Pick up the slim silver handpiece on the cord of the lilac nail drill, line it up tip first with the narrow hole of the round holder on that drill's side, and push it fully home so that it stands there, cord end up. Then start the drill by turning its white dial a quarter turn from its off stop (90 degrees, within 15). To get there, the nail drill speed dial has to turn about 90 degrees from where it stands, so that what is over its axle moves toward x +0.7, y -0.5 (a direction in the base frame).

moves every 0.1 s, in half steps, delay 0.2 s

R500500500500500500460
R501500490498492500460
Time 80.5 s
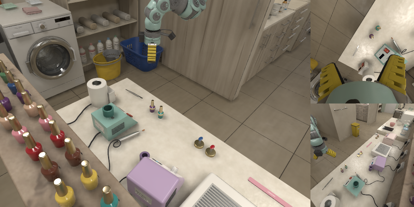C541 R496612465500600500500500400087e533564481

R502500474496478498460e498492480
R502498450494460498460e501480462
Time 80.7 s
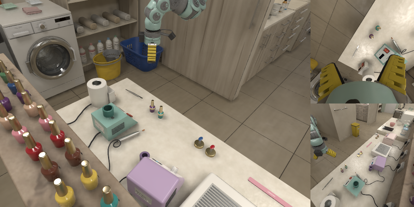C541 R496612465500600500501500400087e533564481

R503496430490444499460e500472450
R504492413486430501460e494476448
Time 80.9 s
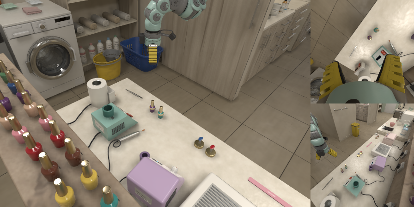C541 R496612462501600498511498401077e533563479

R503486406484422501500e488476451
R503482402484416503500e483482455
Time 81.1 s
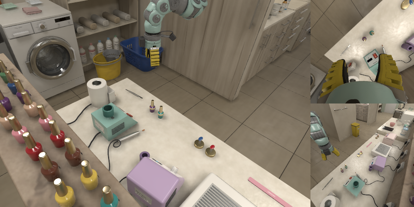C541 R497611453502600494533494406061e533561474

R501478404484414507500e477490460
R501478412485414509500e473494464
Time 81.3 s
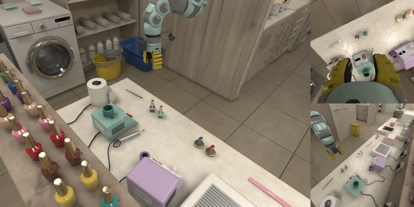C541 R497610443503599490558490419044e532558469

R502474414487414509500e475484462
R500472420487416511500e473480462
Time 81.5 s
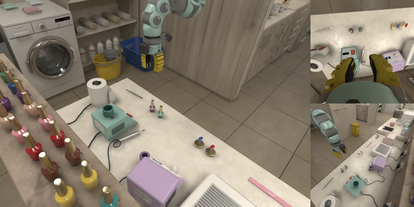C541 R497607434504599486581489442035e530557464

R498470422487414513500
R495472432489414513500
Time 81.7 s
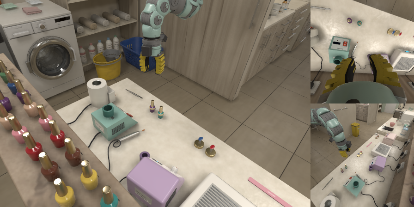C541 R497605425505598483595490470035e527556460

R493468434489414515500
R494468442491414517500
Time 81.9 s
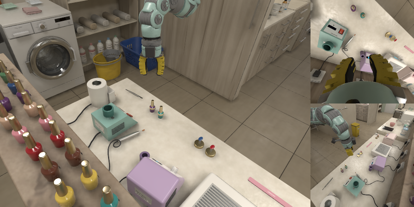C541 R496602417505598481600495501035e524554456

R490468447493416517500
R488468453495416516500
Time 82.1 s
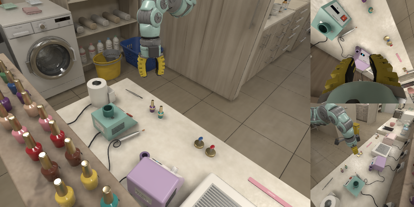C541 R495598410506598480595501531035e520553453

R483466457495416516500
R481466463497416518500
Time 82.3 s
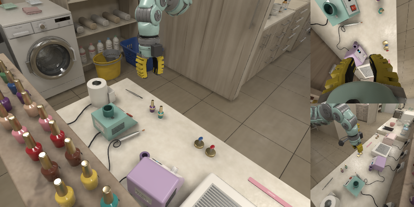C541 R494595405506598480581507558035e516550449

R478468470499416518500
R476468474501414516500
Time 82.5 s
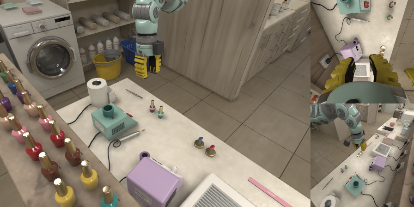C541 R493592401506598481559512580035e511547446

R470468480503414516500
R469468488505416514500
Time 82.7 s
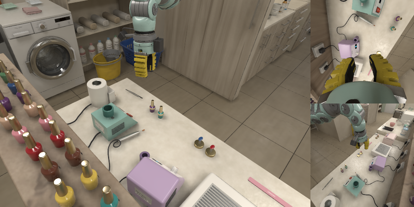C541 R490589398505599484531514594035e507544444

R466468497507416514500
R462468503509420511500
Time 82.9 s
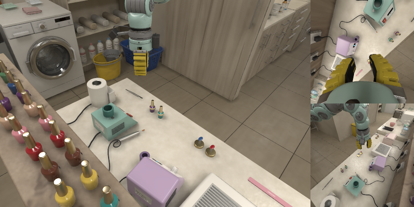C541 R487585396504599487499513599035e501539441

R464472507511428509500
R469476508508442505500e456440495
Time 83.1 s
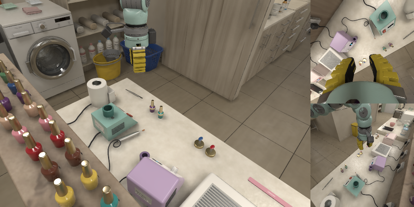C541 R483582396502600491469509595035e495533440

R475480510508454503500e467448494
R479484510506468502500e478464496
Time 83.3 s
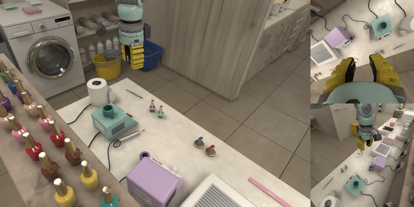C541 R480579397501600495447504584035e489527439

R488490505504478502500e490480495
R494496502502488500500e494490496
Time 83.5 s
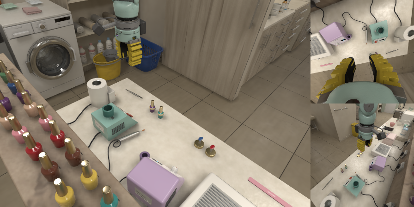C541 R477577398500600499435501576035e485521439

hold
hold
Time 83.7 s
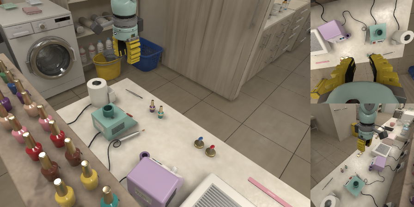C541 R476577399500600500430500571035e484519438

hold
hold
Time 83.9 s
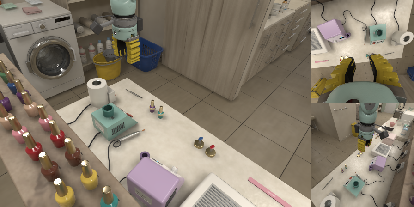C541 R476576398501600500429500570035e484518438

Re504510502
Re508520501
Re512528499
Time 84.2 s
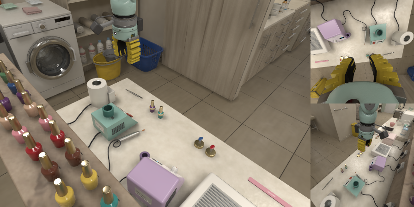C541 R476577398501600500429500570035e484518438

Re514528497
R500502502e518530497
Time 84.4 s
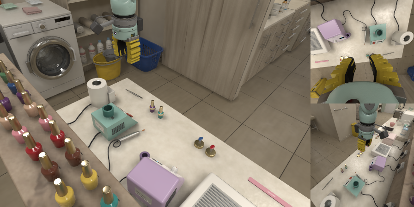C541 R476576398500600500429500571035e484520438

Re518526495
Re516522493
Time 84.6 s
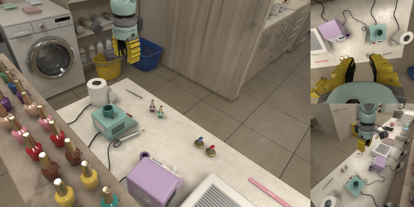C541 R476576398501600500429501571035e486523438

R500502500
Re512516495
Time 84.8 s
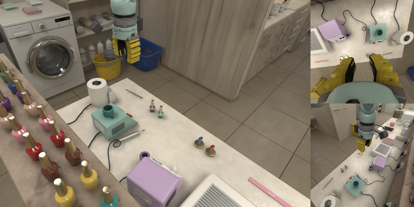C541 R476576398501600500429501571035e488526437

hold
R502500500500500502500
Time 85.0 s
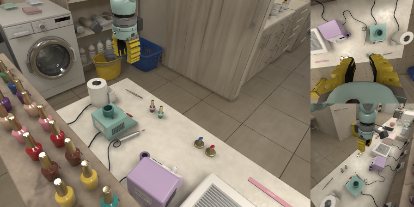C541 R476576398501600500429501571035e489528437

R498498500
hold
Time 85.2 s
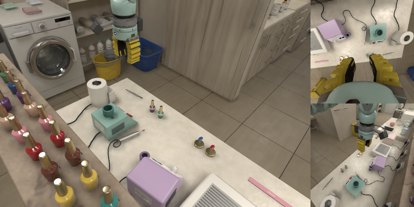C541 R476577399501600500429501570035e490529436

hold
hold
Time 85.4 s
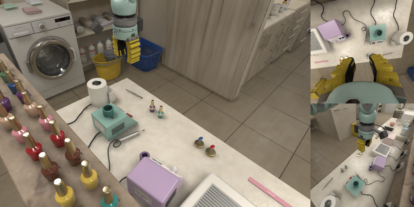C541 R476576398500600500429500571035e490529436

R500502500e502506498
R500506500e502510498
R502514500e502516498
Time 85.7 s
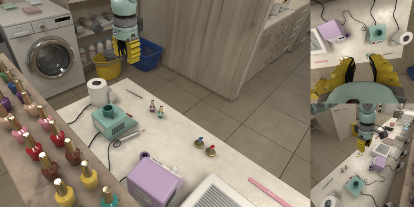C541 R476577399500600500429500571035e490529436

R500522500e500522498
R500530500e500530498
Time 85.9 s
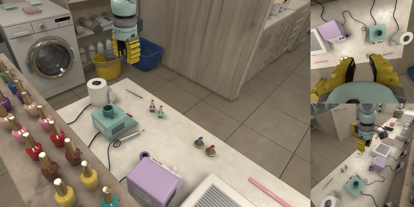C541 R476577398500600500429500571035e490530436

R500536502e500536500
R500544502e500542500
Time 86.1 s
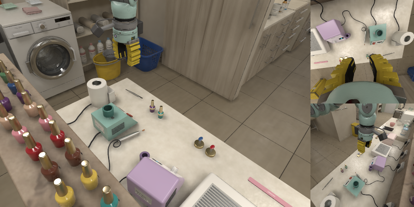C541 R476579398500600500429500571035e490533436

R500550500e500544500
R500548500e500542500
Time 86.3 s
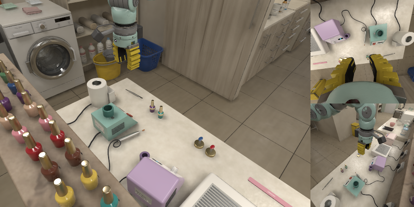C541 R476583398500600500429500571035e491536436

R502538500e500536500
R500534500e500536500
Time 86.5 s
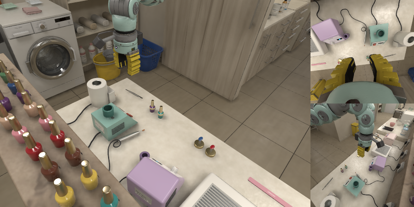C541 R476588399500600500429500571035e490541436

R498534500e498536498
R500534500e498536498
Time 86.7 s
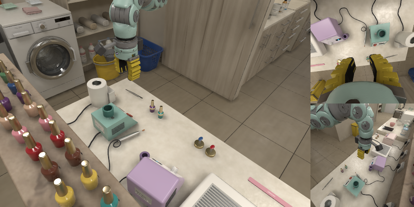C541 R476593399500600500429500571035e491545436

R500540500e500542500
R500546500e500546500
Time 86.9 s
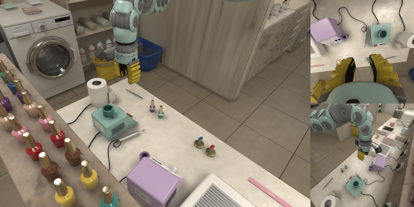C541 R476596399500600500429500571035e491549436

R500546500e500544498
R500538500e500538498
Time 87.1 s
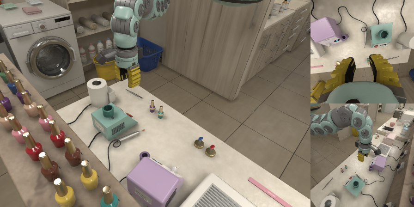C541 R476600398500600500429500571035e491553436

R500536500e500536500
R500538500e500538500
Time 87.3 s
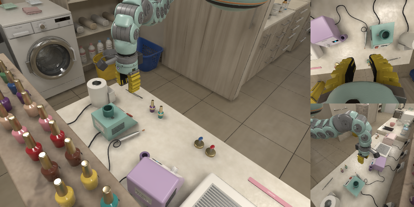C541 R476605399500600500429500571035e491558436

R500536500e500538500
R500540500e500540500
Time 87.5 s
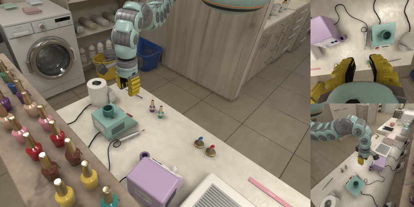C541 R476609399500600500429500571035e491561436

R500538500e500538500
R500538500e500538500
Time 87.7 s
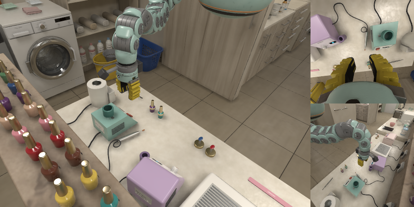C541 R476613399500600500429500571035e491566436

R500538500e500540500
R502542500e500542500
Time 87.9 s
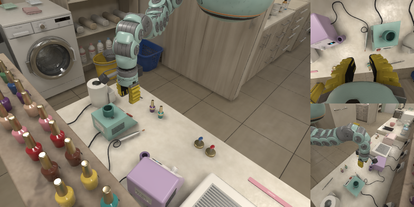C541 R476617399500600500429500571035e491570436

R500544500e500544500
R498546500e498544498
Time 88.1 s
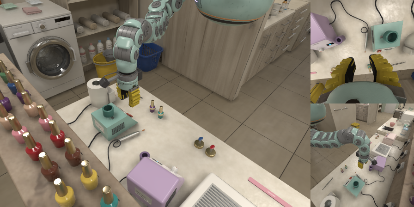C541 R476621398500600500429500571035e491574436

R500540500e500540500
R500536500e500538500
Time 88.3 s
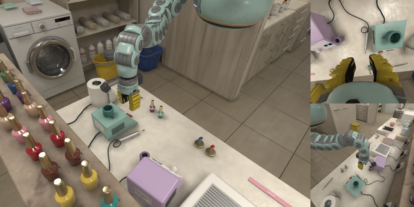C541 R476626398500600500429500571035e491578436

R500540500e500540500
R500538500e500538500
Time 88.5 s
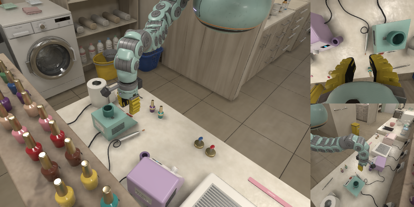C541 R476630399500600500429500571035e491583436

R500540500e500540498
R500538500e500538500
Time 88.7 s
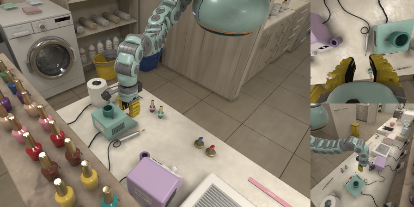C541 R476634398500600500429500571035e491587436

R500538500e500536500
R500534500e500534500
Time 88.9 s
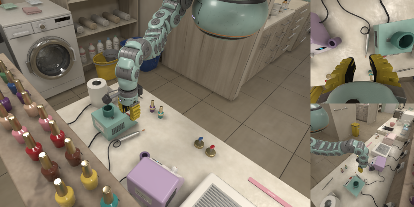C541 R476638398500600500429500571035e491591436

R500534500e500534500
R500532500e500534500
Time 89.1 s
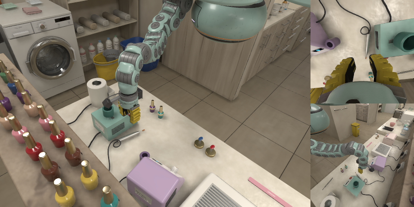C541 R476642399500600500429500571035e491595436

R500536500e500538498
R500538500e498538498
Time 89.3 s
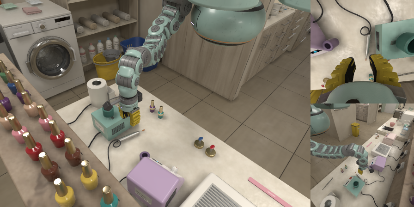C541 R476646398500600500429500571035e491598436

R502540500e500538500
R500538500e500538500
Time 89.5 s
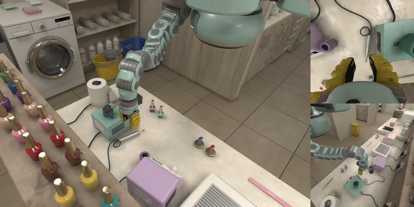C541 R476649398500600500429500571035e491602436

R500538500e500540500
R500538500e500540498
